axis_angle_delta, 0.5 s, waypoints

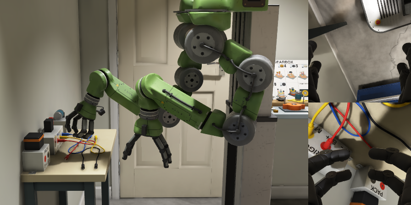R 542 -136 80, 44 5 -90, -63 72 -28, 25, tips 18 -20 131, 18 20 131, -18 20 131, -18 -21 131. L 256 113 76, 4 -9 -100, -93 35 -7, 126, tips 18 74 147, 18 -74 147, -18 -74 147, -18 74 147. Base. Camera 282 1348 550, -4 -97 -22, -100 4 1

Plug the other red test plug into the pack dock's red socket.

right position: -1.3 4.1 -0.9; rotation: -0.33 -0.13 0.94 25.8; thumb: 0.0 0.0 0.0; index: 0.0 0.0 -0.1; middle: 0.0 0.0 0.0; ring: 0.0 0.0 0.0
